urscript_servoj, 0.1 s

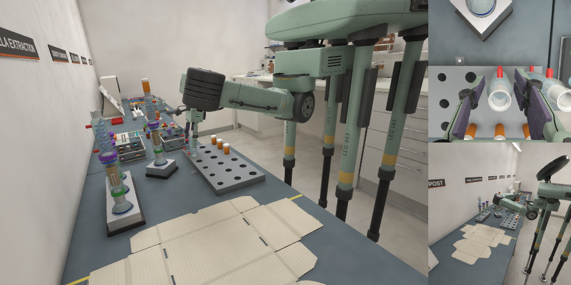R joints -17 106 83 128 84 90 -112, 516 -279 872, 21 0 -98, 0 -100 0, 50. Torso joints 608. Base. Camera 758 586 1200, -34 -87 -36, -91 40 -8
servoj([-0.2941, 1.8521, 1.4478, 2.2370, 1.4687, 1.5745, -1.9593])
rq_move(148)
set_torso([0.608])
set_base([0.000, 0.000, 0.0000])

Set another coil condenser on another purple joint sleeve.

servoj([-0.2956, 1.8497, 1.4511, 2.2424, 1.4731, 1.5706, -1.9619])
